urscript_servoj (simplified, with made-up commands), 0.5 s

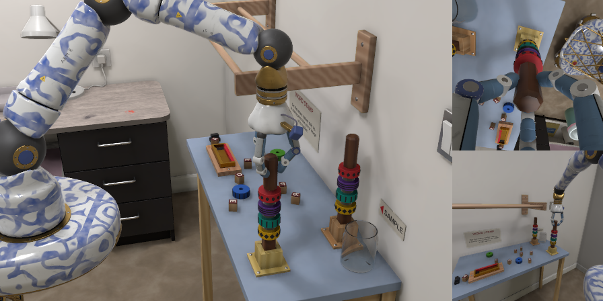R joints -41 37 -51 87 30 70 167, 557 60 255, 1 0 -100, -100 3 -1, 23, tips 0 -19 146, 18 10 146, -16 9 146. Torso joints 533. Base. Camera 492 -912 799, -2 89 -46, 100 2 -1
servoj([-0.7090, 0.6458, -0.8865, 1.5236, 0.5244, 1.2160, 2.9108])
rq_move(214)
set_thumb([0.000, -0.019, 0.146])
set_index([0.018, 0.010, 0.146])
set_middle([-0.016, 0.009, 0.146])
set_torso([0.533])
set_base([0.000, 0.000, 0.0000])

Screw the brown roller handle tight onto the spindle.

servoj([-0.6981, 0.6360, -0.8647, 1.5245, 0.5049, 1.2094, 2.8225])
rq_move(204)
set_thumb([0.000, -0.023, 0.146])
set_index([0.021, 0.012, 0.146])
set_middle([-0.018, 0.011, 0.146])
